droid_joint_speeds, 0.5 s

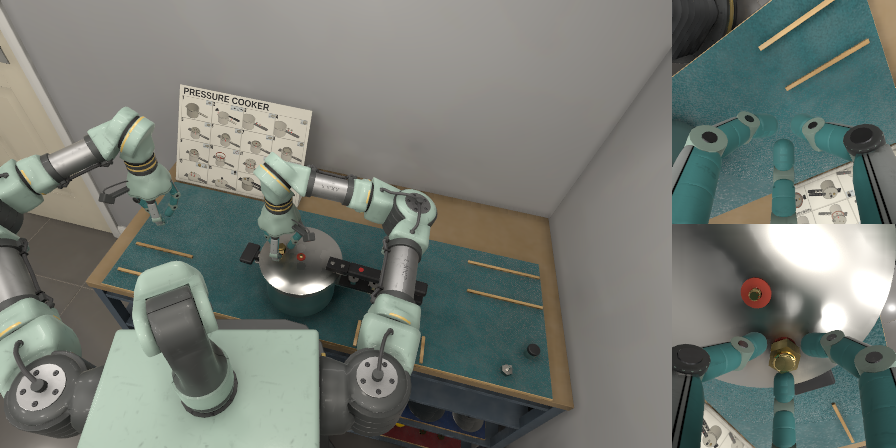R joints 87 22 -78 107 -134 125 112, 453 -56 170, 1 0 -100, -31 95 0, 32, tips 0 -24 147, 20 12 146, -21 12 146. L joints 97 42 -82 100 -127 126 87, 498 223 226, 0 0 -100, 30 95 0, 13, tips 0 15 147, 12 -7 146, -13 -8 147. Torso joints 301. Base. Camera -151 -113 976, 64 -7 -76, -3 -100 7

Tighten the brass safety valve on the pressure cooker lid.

[0.20, 0.01, -0.28, -0.01, 0.33, -0.36, -2.00, 0.77, 0.000, 0.000, 0.000, 0.000, 0.000, 0.000, 0.000, 0.000, 0.000, -0.01, 0.00, 0.00, 0.00, 0.00, -0.01, 0.01, 0.91, 0.000, 0.000, 0.000, 0.000, 0.000, 0.000, 0.000, 0.000, 0.000, 0.005, 0.000, 0.000, 0.000]
